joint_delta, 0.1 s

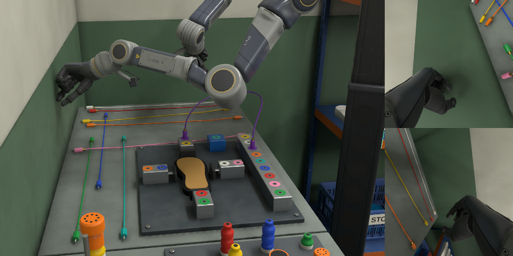R joints -24 89 -121 58 84 -114 109, 424 -4 183, -32 -51 -80, 76 -64 10, 11, tips 15 29 124, 15 65 125, 7 43 74, -10 40 66, -22 39 60. L joints 52 46 -57 70 19 -38 -36, 674 433 181, 42 61 -67, -86 49 -10, 10, tips 15 -29 124, 15 -64 125, 6 -44 74, -10 -40 66, -22 -39 59. Torso joints 681. Base. Camera -171 1399 593, 38 -84 -38, -91 -41 0

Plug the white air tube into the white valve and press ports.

R500500500499500500499499t499500500i500500500m500500500r500500500l500500500 L500500500499501501500502t500500500i499496500m500500500r500500500l500500500
